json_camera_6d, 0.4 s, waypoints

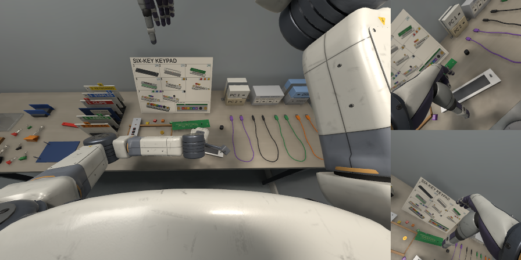R -113 -293 379, 0 53 85, 0 -85 53, 96, tips 15 -12 123, 21 106 124, 4 106 125, -13 107 122, -28 104 102. L 35 68 624, 1 53 85, -23 83 -51, 71, tips 15 12 123, 15 -105 124, 7 -43 75, -10 -40 67, -21 -39 60. Base. Head 0 58. Camera 628, 0 -53 -85
{"right": {"position": [-0.113, -0.293, 0.379], "rotation": [-1.000, 0.000, 0.000, 0.000, -0.848, 0.529], "gripper": 0.096, "thumb": [0.015, -0.012, 0.123], "index": [0.021, 0.106, 0.124], "middle": [0.004, 0.106, 0.125], "ring": [-0.013, 0.107, 0.122], "little": [-0.028, 0.104, 0.102]}, "left": {"position": [0.035, 0.068, 0.624], "rotation": [0.974, 0.187, -0.131, -0.228, 0.827, -0.514], "gripper": 0.071, "thumb": [0.015, 0.012, 0.123], "index": [0.015, -0.105, 0.124], "middle": [0.007, -0.043, 0.075], "ring": [-0.010, -0.040, 0.067], "little": [-0.021, -0.039, 0.060]}, "base": [0.000, 0.000, 0.000], "head": [0.001, 1.013]}

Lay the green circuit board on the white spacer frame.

{"right": {"position": [-0.113, -0.293, 0.379], "rotation": [-1.000, 0.000, 0.000, 0.000, -0.848, 0.529], "gripper": 0.096, "thumb": [0.015, -0.012, 0.123], "index": [0.021, 0.106, 0.124], "middle": [0.004, 0.106, 0.125], "ring": [-0.013, 0.107, 0.122], "little": [-0.028, 0.104, 0.102]}, "left": {"position": [0.012, 0.015, 0.657], "rotation": [0.997, 0.069, -0.047, -0.083, 0.846, -0.527], "gripper": 0.043, "thumb": [0.015, -0.008, 0.119], "index": [0.015, -0.084, 0.117], "middle": [0.007, -0.043, 0.074], "ring": [-0.010, -0.040, 0.067], "little": [-0.021, -0.039, 0.060]}, "base": [0.000, 0.000, 0.000], "head": [0.002, 1.013]}
